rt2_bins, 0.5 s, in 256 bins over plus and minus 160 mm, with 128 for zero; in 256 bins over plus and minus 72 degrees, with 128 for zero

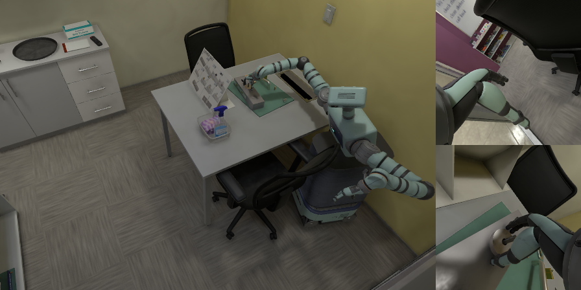R 558 -598 84, -1 0 -100, 48 -88 -1, 64, tips 13 1 104, 20 78 106, 5 78 105. L 325 455 175, 0 0 -100, -100 0 0, 81, tips 13 10 103, 18 -89 104, 3 -89 105. Base. Camera 1088 1104 1440, -12 -65 -75, -99 16 2

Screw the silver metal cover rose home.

0 128 128 128 128 128 226 53 128 130 128 128 128 128 128 127 128 128 128 128 128 128 128 0 128 128 128 128 128 128 128 128 128 128 128 128
